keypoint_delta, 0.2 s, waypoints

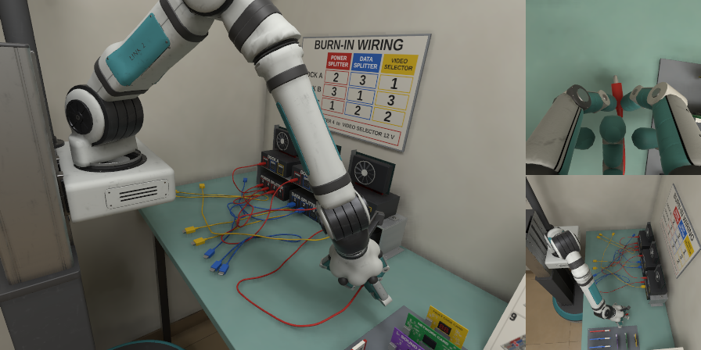R 239 443 528, 38 85 37, -8 43 -90, 21, tips 0 -7 142, 17 3 141, 16 22 108, 12 -17 93, -25 -9 108. Base. Camera 1305, 2 36 93, 100 -6 0

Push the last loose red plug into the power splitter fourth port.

R496460533483521477480510482t500509494i485492492m500500500r500500500l500500500 B500500500
